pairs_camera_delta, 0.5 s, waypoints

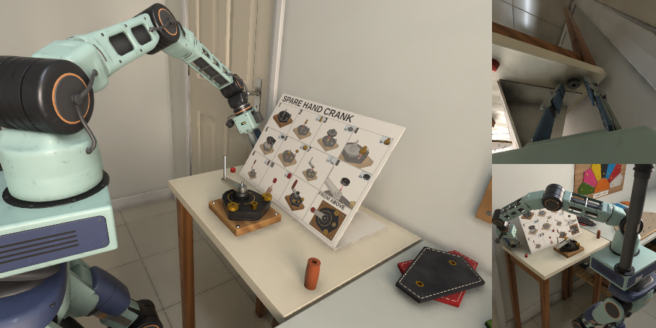R 73 -22 1060, 44 88 20, 32 -36 88, 47. Base. Camera 416, 5 -92 -39

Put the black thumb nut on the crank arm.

position x=+0 y=+0 z=+0 rotation rx=+0.1 ry=+0.0 rz=+0.0 grip=-39 | base forward=+0 left=+0 turn_left=+0.0
